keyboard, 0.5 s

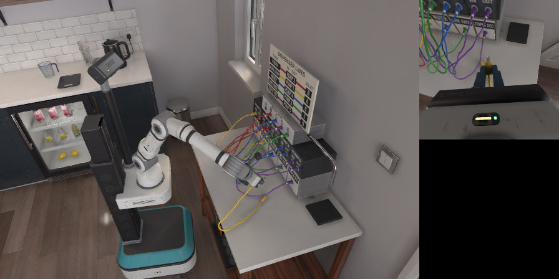R 165 972 906, 53 77 36, 55 1 -83, 15. Base. Camera 1997, -4 63 78, 100 6 0

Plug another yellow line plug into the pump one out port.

> a17 r118 w2 i3 e20 l8 x15
